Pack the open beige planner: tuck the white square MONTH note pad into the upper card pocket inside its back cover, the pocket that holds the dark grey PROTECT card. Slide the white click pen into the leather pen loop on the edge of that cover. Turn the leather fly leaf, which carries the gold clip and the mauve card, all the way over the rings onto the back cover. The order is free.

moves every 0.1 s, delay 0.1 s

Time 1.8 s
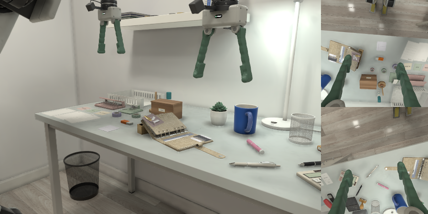C512 R539513412500600500429500570124e505410352 L450498514500600500429500570124e380394532

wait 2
R500500499
R500500498500501500500
R501500497501502500500
R501501496501502500500
R501501494501502501500
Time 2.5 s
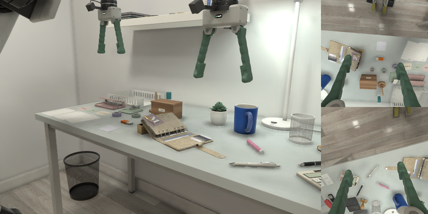C512 R539513411500600501430500571124e505411351 L450498514500600500429500570124e380394532

R500501493501503501500e498502493
R500502492501504501500e497501492
R500502491501504501500e497502491
R500503490501504501500e497505489
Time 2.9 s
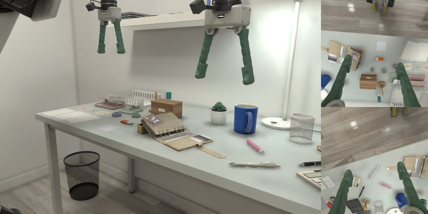C512 R539514408499600502433497574124e504412347 L450498514500600500429500570124e380394532

R500503490502505501500e496506487
R500504489502505501500e496506486
R499504489502505501500e496507486
R498506490502506502500e497509485
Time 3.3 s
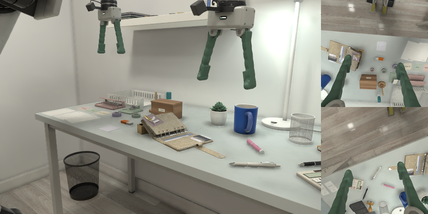C512 R539515404497600505438494579124e502415342 L450498514500600500429500570124e380394532

R497508490503506503500e497511485
R497508490503506503500e496511484
R495509490503506503500e496513484
R494510492503507503500e496515484
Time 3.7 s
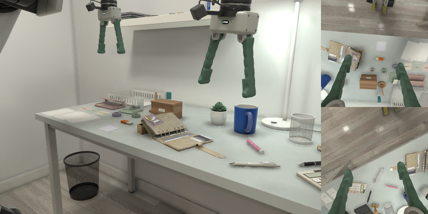C512 R538518399494599510446489583124e501419335 L450498514500600500429500570124e380394532

R493511494504507503500e496516485
R492513495504506504500
R492514497504505505500
R491515499504505505500
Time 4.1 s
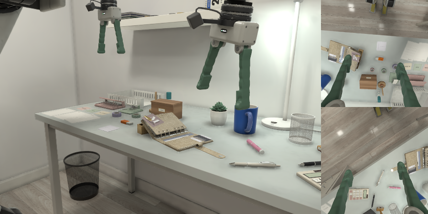C512 R535523397490598517455481587124e499427328 L450498514500600500429500570124e380394532

R489515501504506505500
R487516504504505506500
R486517507505504506500e500524492
R485517510505504506500e500527492
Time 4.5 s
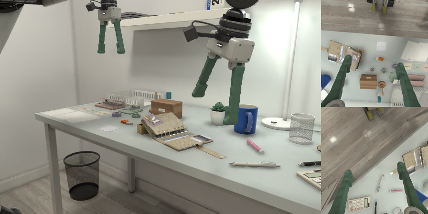C512 R530530397484596524464472589124e499436323 L450498514500600500429500570124e380394532

R484517513505503506500e501527494
R483517516505502507500e503528497
R482515519505502507500e504527500
R481515521504501507500e506527502
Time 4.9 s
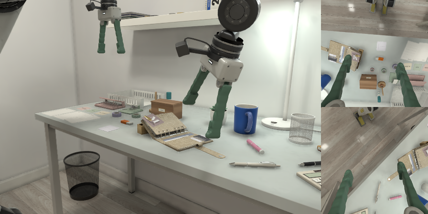C512 R523537403476592532472462588124e499448321 L450498514500600500429500570124e380394532

R480514524504500507500
R477514526504499507500
R480509529504499506500e507524510
R477510529504498507500e510523514
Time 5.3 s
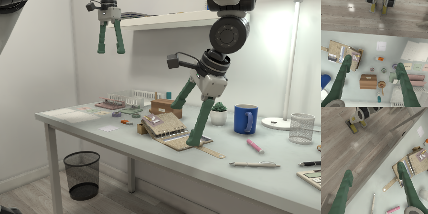C512 R514543413467587538476454585124e502460323 L451498514500600500429500570124e380394531

R475509533504497507500e512523518
R475508533503496506500e511522519
R476505532503495505500e511518520
R475503531502495505500e511516522
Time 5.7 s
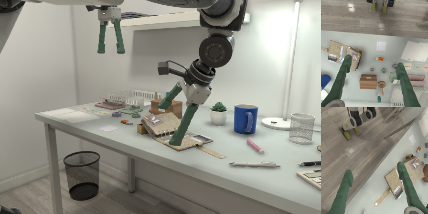C512 R504547426457581540477448582124e506470330 L450498514500600500429500570124e380394532

R475501530502495504500e512514524
R475500529501494503500e512511526
R475499528501493503500e512509527
R476498527500493503500e512506529
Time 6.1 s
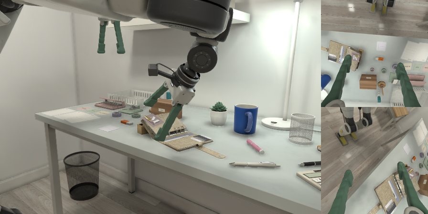C512 R493548439449577538474444579124e511476341 L450498514500600500429500570124e380394532

R477498524499492502500e512504531
R478497522499492500500e512500531
R478497520499492500500e511497530
R480496518499492499500e510495531
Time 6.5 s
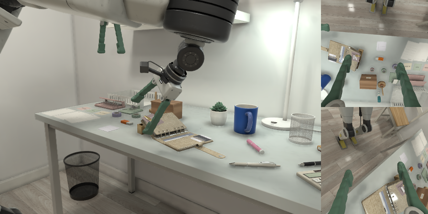C512 R483547450443576531466444576124e517478354 L450498514500600500429500570124e380394531

R482496517498492498500e509493531
R483497514497493498500e509490532
R485497512497493497500e508488531
R487497510497493496500e506487529
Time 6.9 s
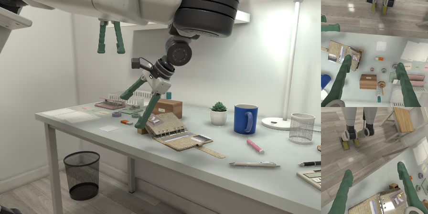C512 R475546457442578522456448573124e521475368 L450498514500600500429500570124e380394532

R489497508497493496500e505484529
R492498506496493495500e504482529
R494498505496494494500e503481528
R496498503496494494500e502480526
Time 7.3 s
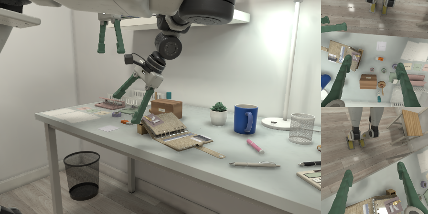C512 R470544461445583511445454570124e523468381 L450498514500600500429500570124e380394532

R498498502496495494500e501479524
R500498501496495494500e500479524
R502497500496495493500e499480523
R503497499496496493500e498480521
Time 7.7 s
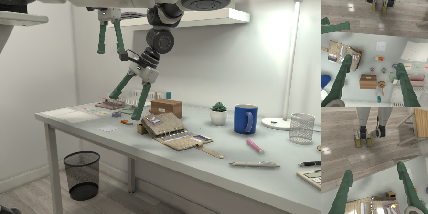C512 R469543462453588502436464568124e524459391 L450498514500600500429500570124e380394531

R504498499496497493500e497478520
R506498498496497493500e496478517
R507498498496497493500e495480516
R508497498497497493500e495480514
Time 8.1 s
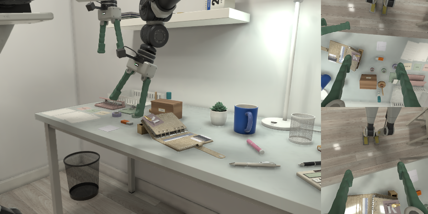C512 R471542461463593494429475566124e522450399 L450498514500600500429500570124e380394532

R508496498497498494500e495481512
R508497497497498494500e496483511
R509497497497498494500e495483511
R508496497497499494500e495484510
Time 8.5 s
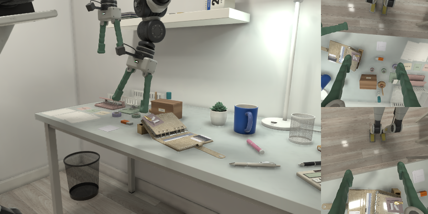C512 R474541461472595489425485564124e520442405 L450498514500600500429500570124e380394531

R508496499498499495500e494484509
R507498498498499495500e495487508
R507497498498499496500e496489506
R506497498498500496500e497490505
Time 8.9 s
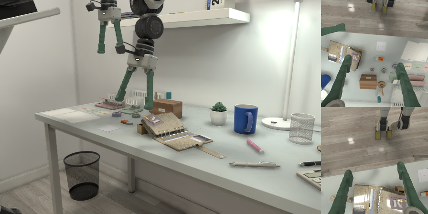C512 R478540460480597485423494563124e518435409 L450498514500600500429500570124e380394532

R506497498499500497500e497493503
R505498499499500498500e498493502
R503499499499500498500
R502499500
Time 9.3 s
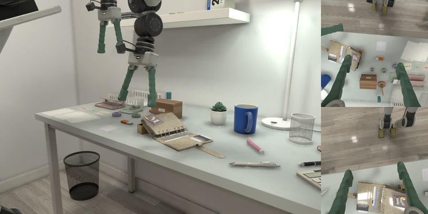C512 R480539459484597483423498563124e517432410 L450498514500600500429500570124e380394532

hold
hold
L497523504500499500492
L495545508500498500484
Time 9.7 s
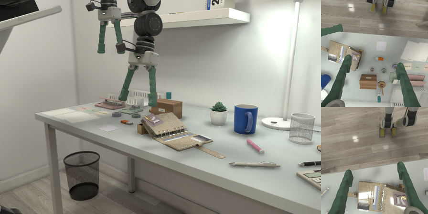C512 R481538459486597483423500563124e516431411 L450498514500600500429500570124e380394532

L493555510
L494554511500498500485
L493553510
L493552508500498499492
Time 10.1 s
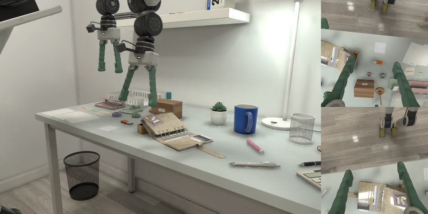C512 R481538459486597483423500563124e516431411 L448520518499600500427500568101e385405539

L493553509500498499500
L493554510500498499491
L494553511
L494552510500498500493
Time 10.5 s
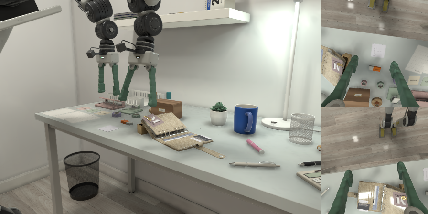C512 R481538459486597483423500563124e516431411 L445543522500600500425500566085e390420546

L493551508501498500500e510533505
L494549507501498499500e509531503
L497542504e507531503
L499534501e507527501
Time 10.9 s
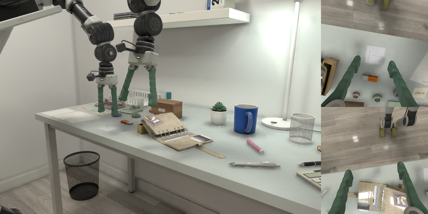C512 R481538459486597483423500563124e516431411 L442565525500600500423500564078e394435549

L500519500
hold
L500500500
hold
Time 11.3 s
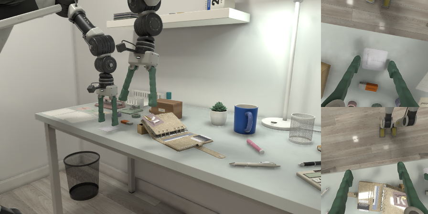C512 R481538459485597483423500563124e516431411 L442575526500600500423500564078e396442549

L500501500
L501508501
L501516501
L501516500
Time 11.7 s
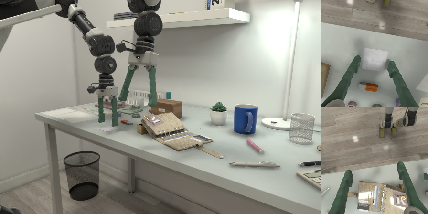C512 R481538459485597483423500563124e516431411 L442576526500600500423500564078e396444549

L501510500
L500505500
L500503500500500500500
hold
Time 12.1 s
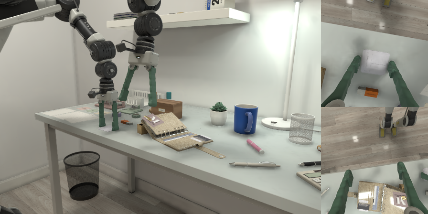C512 R481538459486597483423500563124e516431411 L442581526500600500423500564078e397447548

hold
L500503500500500500490
hold
hold
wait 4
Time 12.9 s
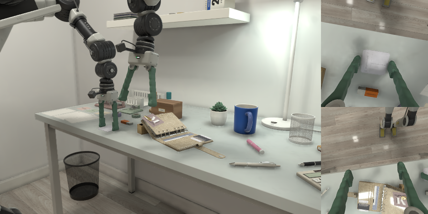C512 R481538459486597483423500563124e516431411 L442581526500600500423500564078e397447548

L500503500500500500493
hold
hold
hold
hold
